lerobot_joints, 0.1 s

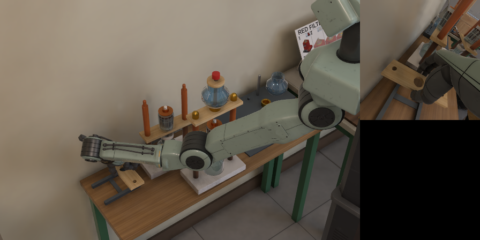R joints -35 49 40 -33 -109 133, 663 256 80, 16 -3 -99, -17 -99 0, 50, tips 20 21 148, 31 90 150, 8 90 150, -13 52 67. Torso joints 570. Base. Camera -410 994 1509, 53 -51 -68, -71 -71 -2
{"j1.pos": -35.1, "j2.pos": 49.0, "j3.pos": 40.1, "j4.pos": -33.1, "j5.pos": -108.8, "j6.pos": 132.5, "grip.pos": 43, "thumb_x.pos": 19.6, "thumb_y.pos": 21.0, "thumb_z.pos": 148.5, "index_x.pos": 30.7, "index_y.pos": 90.3, "index_z.pos": 150.0, "middle_x.pos": 7.8, "middle_y.pos": 90.2, "middle_z.pos": 149.7, "ring_x.pos": -13.4, "ring_y.pos": 52.2, "ring_z.pos": 66.9, "t1.pos": 569.9, "forward.pos": 0.0, "left.pos": 0.0, "turn_left.pos": 0.0}

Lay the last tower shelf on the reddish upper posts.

{"j1.pos": -35.2, "j2.pos": 49.0, "j3.pos": 39.9, "j4.pos": -33.0, "j5.pos": -108.7, "j6.pos": 132.7, "grip.pos": 31, "thumb_x.pos": 21.6, "thumb_y.pos": 46.8, "thumb_z.pos": 142.9, "index_x.pos": 29.7, "index_y.pos": 77.4, "index_z.pos": 148.0, "middle_x.pos": 7.3, "middle_y.pos": 76.3, "middle_z.pos": 145.9, "ring_x.pos": -13.4, "ring_y.pos": 52.2, "ring_z.pos": 66.8, "t1.pos": 595.3, "forward.pos": 0.0, "left.pos": 0.0, "turn_left.pos": 0.0}
